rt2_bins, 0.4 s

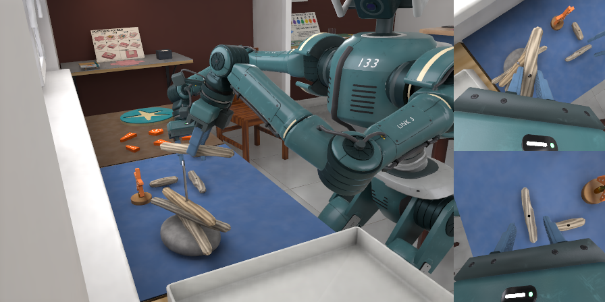R 443 -307 79, 1 43 -90, 100 -1 1, 56. L 514 -13 230, 30 -30 -90, -70 -71 1, 25. Base. Camera 743 766 538, -33 -87 -37, -93 38 -5

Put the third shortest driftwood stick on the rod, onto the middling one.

0 127 126 124 128 128 128 125 128 128 128 128 128 128 228 128 128 128
